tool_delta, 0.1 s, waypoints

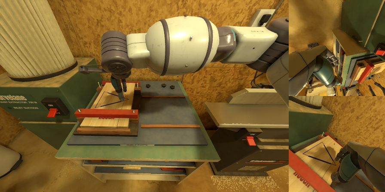R -115 304 383, 0 100 0, -17 0 98, 50, tips 21 23 154, 30 93 154, 5 93 154. L -474 343 38, 86 0 51, 0 -100 0, 45, tips 21 -25 153, 30 -90 154, 6 -90 155. Base. Head 0 40. Camera 1256, 0 64 77, 100 0 0

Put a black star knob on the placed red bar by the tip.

R349605500500501466501t500500500i500500500m500500500 L500500499500499500501t500500500i500500500m500500500 B500500500 E500500
